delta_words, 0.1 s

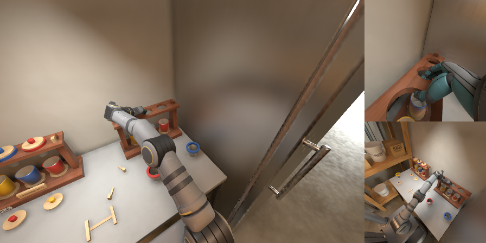R -252 481 668, -18 82 54, 84 -16 52, 29, tips 14 18 104, 20 59 106, 6 59 106. Base. Camera 710, 0 62 78, 100 0 0

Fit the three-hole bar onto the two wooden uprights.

R right 0 tipaway 0 open 1t500499500i500502500m500501500 B500500500
